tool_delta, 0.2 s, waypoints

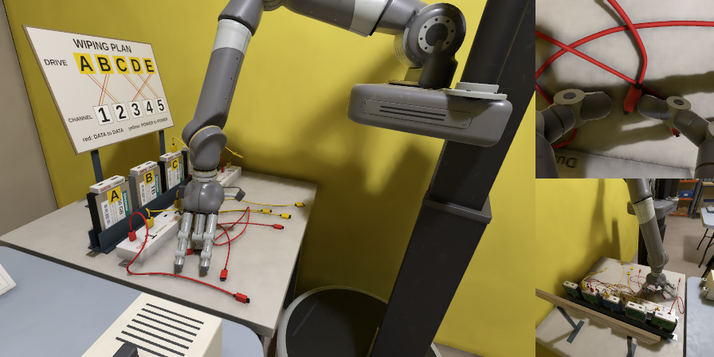R -138 446 597, 0 100 -6, -3 -6 -100, 23, tips 0 -25 158, 30 124 157, 0 22 160, -30 118 163. Base. Camera 454, 3 39 92, 100 -8 0

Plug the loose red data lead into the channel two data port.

R500500500500500505501t500500500i500500501m500499500r500505495 B500500500
